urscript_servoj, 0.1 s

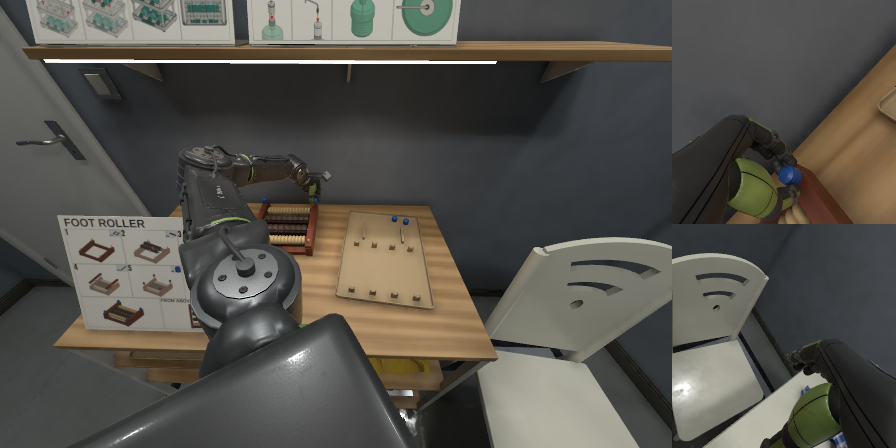R joints 107 50 -72 114 -100 98 -118, 454 -187 381, 0 0 -100, 100 0 0, 96, tips 15 -12 123, 21 106 124, 4 106 125, -13 107 122, -28 104 102. L joints 84 97 -110 69 83 -31 27, 325 759 71, 1 0 -100, -69 -72 -1, 15, tips 15 -31 124, 24 -61 125, 6 -60 125, -10 -43 56, -22 -42 51. Torso joints 365. Base. Head 62 42. Camera 60 75 600, 35 65 -67, 88 -47 0
servoj([1.8753, 0.8713, -1.2521, 1.9928, -1.7470, 1.7077, -2.0660]) # right
rq_move(0) # right
set_thumb([0.015, -0.012, 0.123]) # right
set_index([0.021, 0.106, 0.124]) # right
set_middle([0.004, 0.106, 0.125]) # right
set_ring([-0.013, 0.107, 0.122]) # right
set_little([-0.028, 0.104, 0.102]) # right
servoj([1.4727, 1.7004, -1.9155, 1.1989, 1.4511, -0.5461, 0.4743]) # left
rq_move(216) # left
set_thumb([0.015, -0.031, 0.124]) # left
set_index([0.024, -0.061, 0.125]) # left
set_middle([0.006, -0.060, 0.125]) # left
set_ring([-0.010, -0.043, 0.056]) # left
set_little([-0.022, -0.042, 0.051]) # left
set_torso([0.365])
set_base([0.000, 0.000, 0.0000])
set_head([1.0829, 0.7346])

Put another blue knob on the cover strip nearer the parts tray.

servoj([1.4718, 1.6988, -1.9181, 1.1972, 1.4529, -0.5445, 0.4731]) # left
rq_move(209) # left
set_thumb([0.015, -0.029, 0.124]) # left
set_index([0.024, -0.063, 0.125]) # left
set_middle([0.006, -0.062, 0.125]) # left
set_ring([-0.010, -0.043, 0.055]) # left
set_base([0.000, 0.000, -0.0002])
